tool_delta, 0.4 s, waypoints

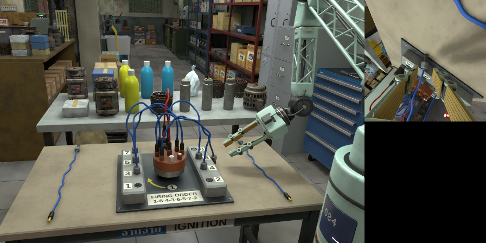R 233 560 1191, -82 56 -6, 35 43 -83, 44. Base. Camera 655, 1 35 94, 100 -3 0

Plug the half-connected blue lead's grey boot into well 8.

R499499569513497511496 B500500500
